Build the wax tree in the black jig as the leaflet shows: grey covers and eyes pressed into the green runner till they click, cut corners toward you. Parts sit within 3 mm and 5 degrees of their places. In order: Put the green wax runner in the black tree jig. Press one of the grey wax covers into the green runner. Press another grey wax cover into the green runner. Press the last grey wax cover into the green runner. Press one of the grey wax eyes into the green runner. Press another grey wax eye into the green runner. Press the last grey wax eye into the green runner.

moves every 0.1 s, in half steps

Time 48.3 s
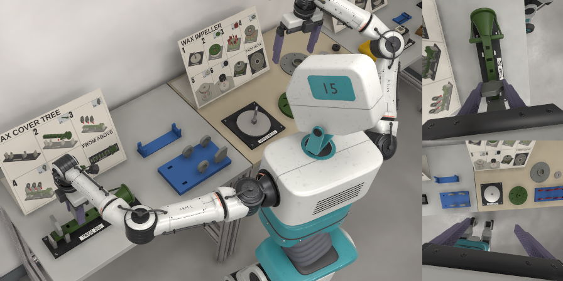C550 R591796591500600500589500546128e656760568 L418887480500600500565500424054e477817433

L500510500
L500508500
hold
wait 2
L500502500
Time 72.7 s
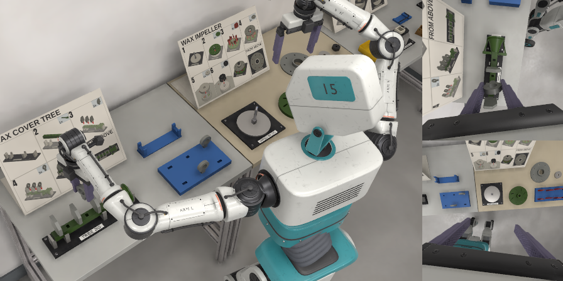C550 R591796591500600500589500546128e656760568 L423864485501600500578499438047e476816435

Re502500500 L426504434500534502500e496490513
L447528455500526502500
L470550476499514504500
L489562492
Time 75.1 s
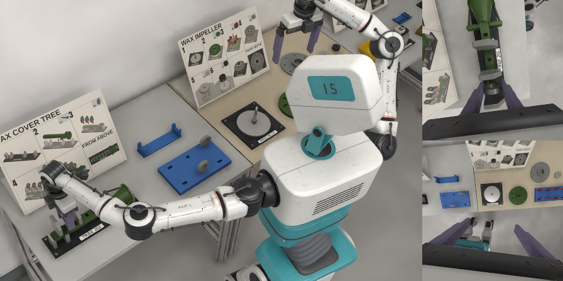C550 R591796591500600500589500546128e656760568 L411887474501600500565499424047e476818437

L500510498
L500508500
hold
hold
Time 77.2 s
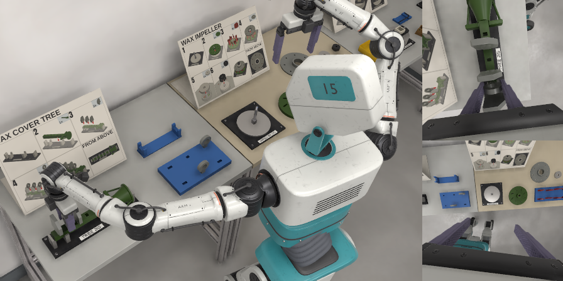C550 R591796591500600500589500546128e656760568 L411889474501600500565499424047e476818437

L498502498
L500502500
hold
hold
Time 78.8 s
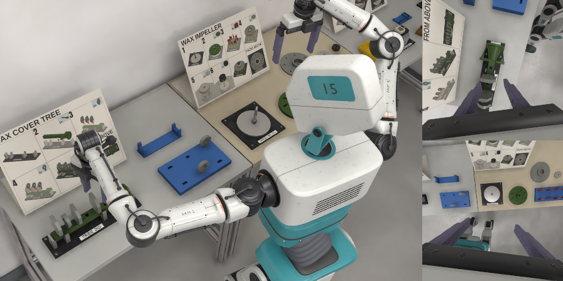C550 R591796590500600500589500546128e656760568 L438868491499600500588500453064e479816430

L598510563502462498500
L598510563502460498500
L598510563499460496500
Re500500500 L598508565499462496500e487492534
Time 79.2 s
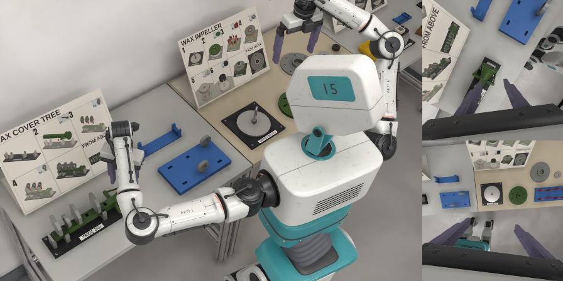C550 R591796590500600500589500546128e656760568 L458870504499600500598501481064e477817433

L598508563502462498500e488488540
L596506561502462498500
L598510561501462496500
L596508563500462498500
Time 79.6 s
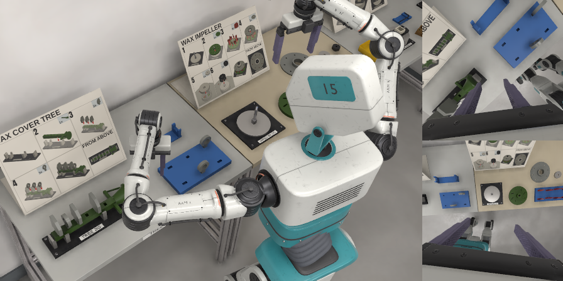C550 R591796590500600500589500546128e656760568 L477871516500600500600500506064e474814444

L596506563500462498500
L596506561502460498500e493488580
L595508559502460498500e498486583
L594506561502462500500e503486591
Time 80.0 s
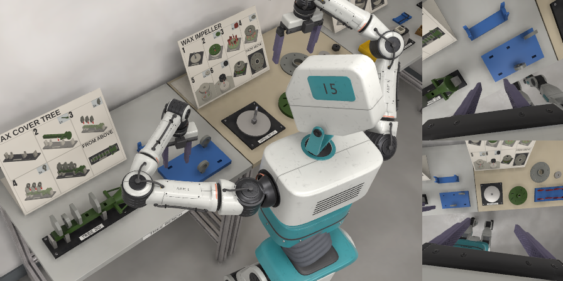C550 R591796590500600500589500546128e656760568 L500873531500600500592500538064e473812462

L594508561500462500500e510490600
L587516556500464498500e515492591
L576526550502468498500e517500576
L549538533502478500500
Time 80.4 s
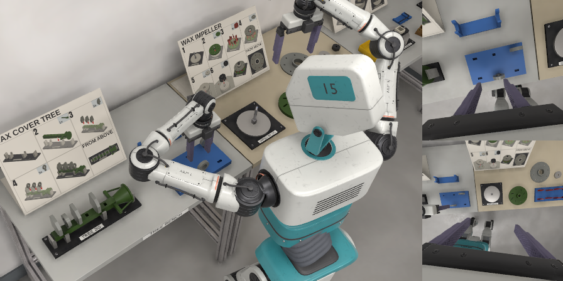C550 R591796591500600500589500546128e656760568 L519876543500600499579501561064e476810482

L525548517502490498500
L509546505
L502536500
L500520500
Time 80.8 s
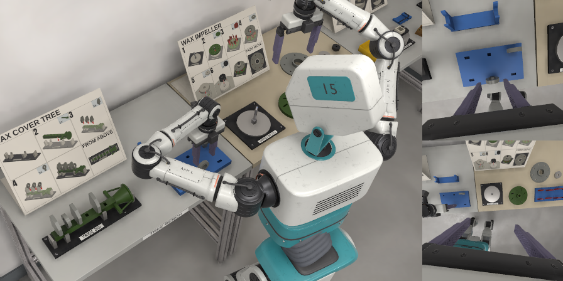C550 R591796590500600500589500546128e656760568 L522885545500600500576500565064e477815486

hold
hold
hold
L500516500500500502503
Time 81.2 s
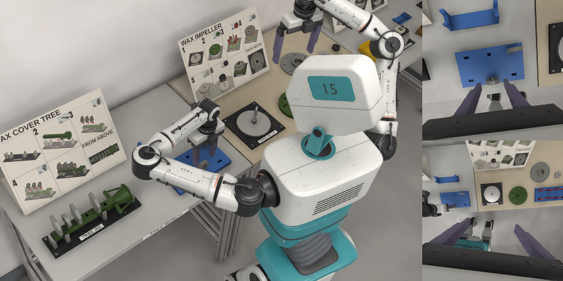C550 R591796590500600500589500546128e656760568 L522887545500600500576500565064e477815485

L500536500500500502497
L500548500
L500552500
L500546500
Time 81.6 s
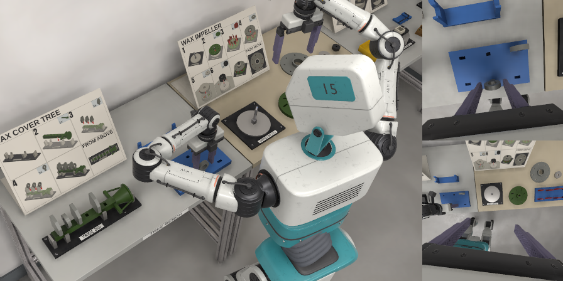C550 R591796591500600500589500546128e656760568 L522896545500600500576500565061e477819486

L500536500
L500522500
hold
hold
L500498500500498500460
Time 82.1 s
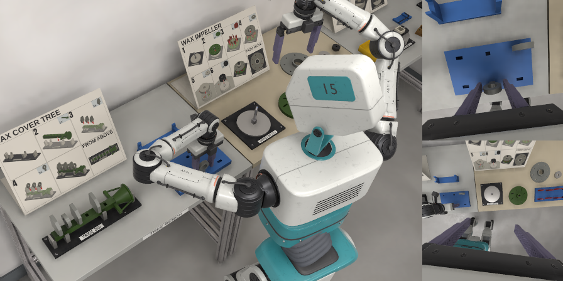C550 R591796591500600500589500546128e656760568 L522901545500600500576500565061e477822487

L500498500500498500460
L500500500500500500460
hold
L500500500500500500460
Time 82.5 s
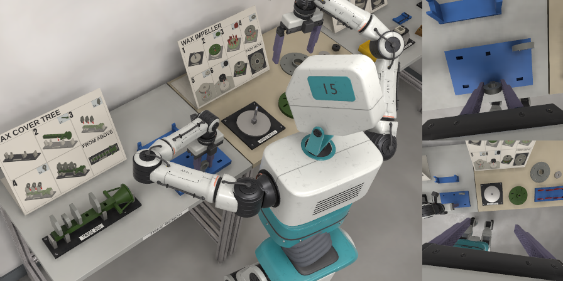C550 R591796591500600500589500546128e656760568 L522901545500600500576500565047e477822487

L500500500500500500490
L500498500500500500490
L500488500500500500490
L500474500
L500466498e497478496
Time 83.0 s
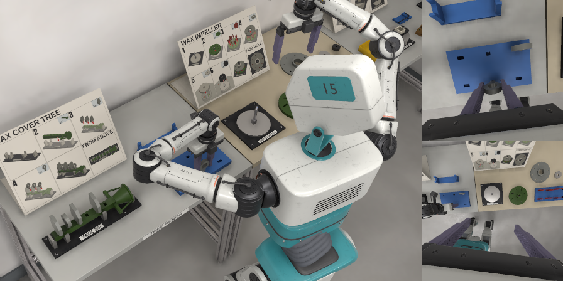C550 R591796591500600500589500546128e656760568 L522899545500600500576500565047e477821486

L500466500
L500478500
hold
hold
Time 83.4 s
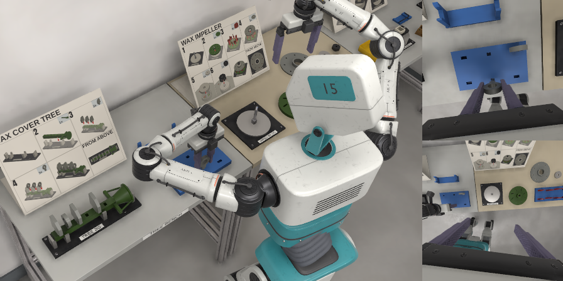C550 R591796591500600500589500546128e656760568 L522893545500600500576500565047e477818486

hold
L500480500
L500454500
L498430498500502500500
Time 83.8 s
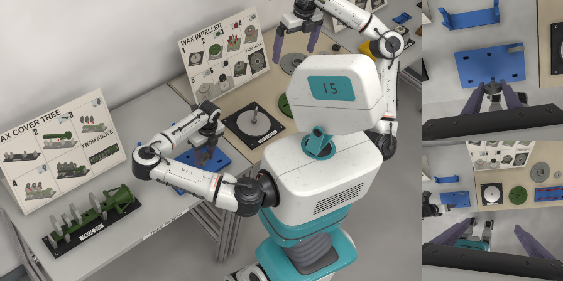C550 R591796591500600500589500546128e656760568 L522887545500600500576500565047e477816486

L491418493500504500500
L467424481500514500500
L443442466498526500500
L427466456498534500500
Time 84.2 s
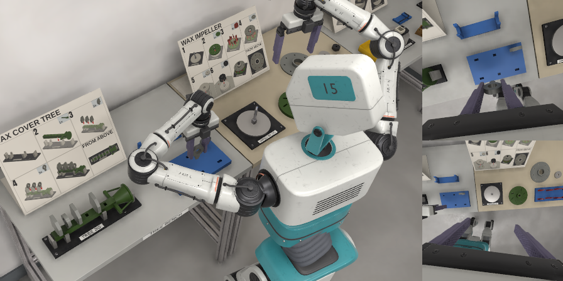C550 R591796591500600500589500546128e656760568 L513872540500600501585500553047e475811478

L422486451498536500500e486500417
L422492451498536500500e490502417
L420492451498538500500
L420492451498538502500
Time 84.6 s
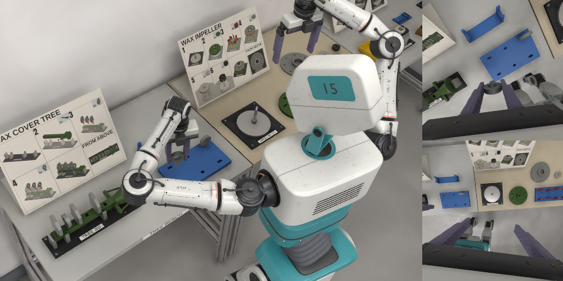C550 R591796590500600500589500546128e656760568 L496870529501600500596499528047e473811460

L420492451500536502500
L420492451500536502500
L420492451498538502500
L420492453498538502500
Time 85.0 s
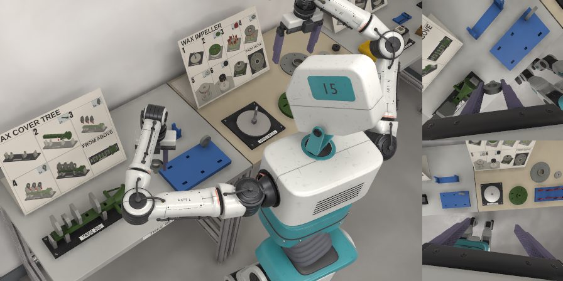C550 R591796590500600500589500546128e656760568 L479868518500600500600500500047e474814446

L420492453500536500500
L420492451500536500500
L420490451500538502500
L420490451498538502500
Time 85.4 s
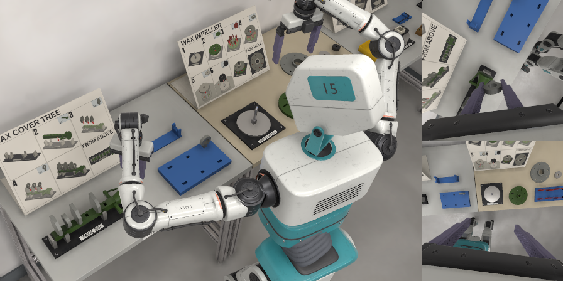C550 R591796590500600500589500546128e656760568 L461866508501600501596500472047e476815437

L422492451498538502500
L422492453500538502500
L420492451500538502500
L420492451498536502500
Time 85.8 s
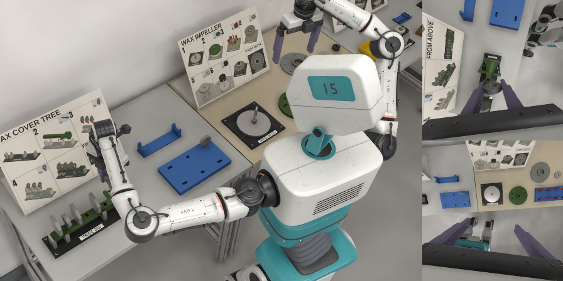C550 R591796590500600500589500546128e656760568 L444864497501600500585499447047e477816433

L420492453498536502500
L420496453500538502500
L425506454500536502500
L447530467500526502500
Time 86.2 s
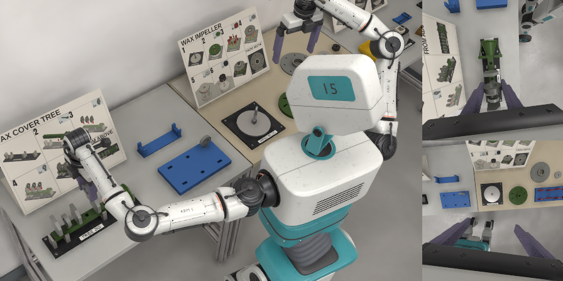C550 R591796590500600500589500546128e656760568 L428865487501600501568500427047e477816434

L469552484499514504500
L487562494
L496560501500502502500
L500552502
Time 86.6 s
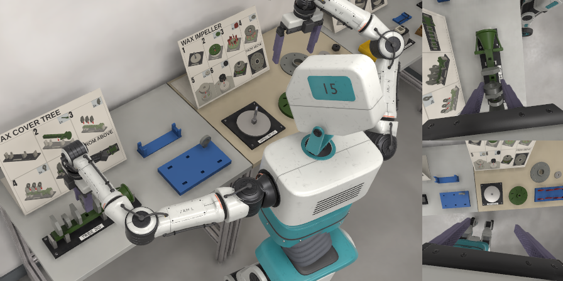C550 R591796591500600500589500546128e656760568 L425876486500600500565500424047e477817432

L502544500
L502534500
L500528500
hold
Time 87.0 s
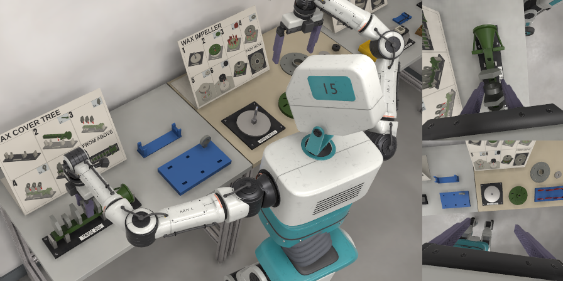C550 R591796591500600500589500546128e656760568 L425885486500600500565500424047e478818432

L500504500
hold
L500500500
hold
L500504502500500498500
L500508502
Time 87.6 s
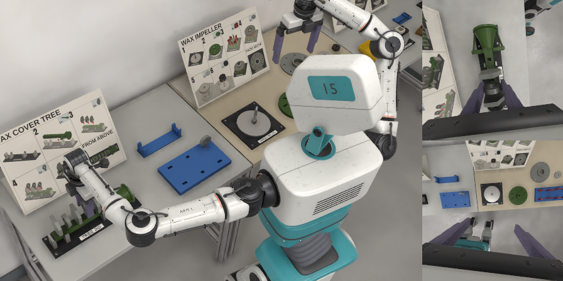C550 R591796590500600500589500546128e656760568 L425886486500600500565500424047e478818432

L500510500
L500510500
L502512500
L502512500
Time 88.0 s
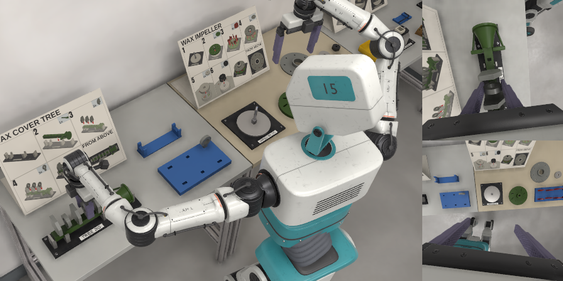C550 R591796590500600500589500546128e656760568 L425888486500600500565500424047e478818432

hold
L500502500
hold
hold
L500504500
